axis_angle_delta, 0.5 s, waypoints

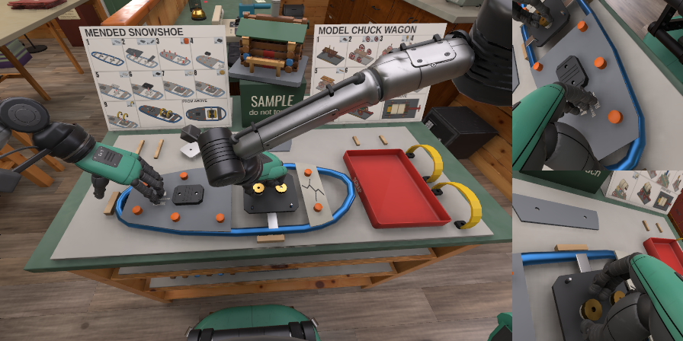R 412 -32 882, 0 0 -100, 72 -69 0, 31, tips 15 23 124, 24 69 125, 6 69 125, -10 40 62, -22 39 57. L 398 265 883, 0 23 -97, 0 97 23, 96, tips 15 12 123, 21 -106 124, 4 -106 125, -13 -107 122, -28 -104 102. Base. Head -3 43. Camera 140 -6 1277, 63 -4 -78, -6 -100 1

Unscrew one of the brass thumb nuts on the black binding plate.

right position: 0.0 0.2 0.0; rotation: -0.02 -0.01 -1.00 39.8; gripper: 3.1; thumb: -0.1 0.0 0.0; index: -0.1 0.1 0.0; middle: 0.0 0.0 0.0; ring: 0.0 0.0 0.3; little: 0.1 0.0 0.3
left position: -0.1 0.3 -0.9; rotation: 0.94 0.35 0.01 2.2; thumb: 0.0 0.0 0.0; index: 0.0 0.0 0.0; middle: -0.1 -0.2 0.0
base: 0.0 0.0 0.0
